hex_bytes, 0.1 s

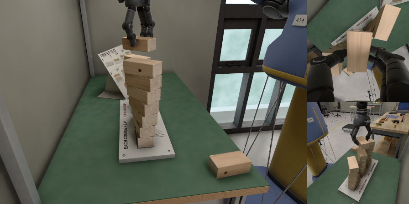R -56 102 779, 1 100 1, 51 -1 86, 55, tips 0 -39 176, 15 39 178, -15 39 178. Base. Camera 486, 0 43 90, 100 0 0

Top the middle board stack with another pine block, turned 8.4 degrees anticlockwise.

8027FE82D800800800BCB800800800800800800800800800800800800
